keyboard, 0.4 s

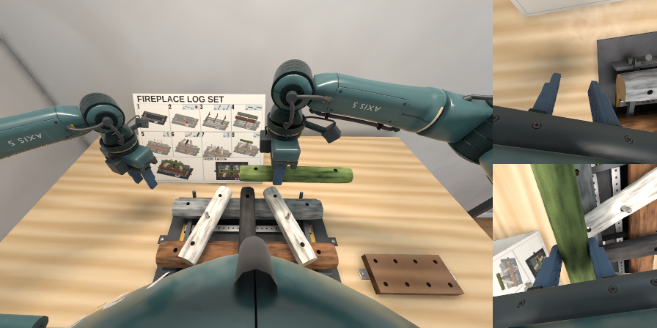R 73 330 290, 0 100 1, -2 1 -100, 37. L -278 394 317, -1 100 0, 93 1 -37, 40. Base. Head 2 46. Camera 527, 0 72 70, 100 0 0

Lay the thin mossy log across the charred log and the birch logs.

R> a79 r13 s59 x37
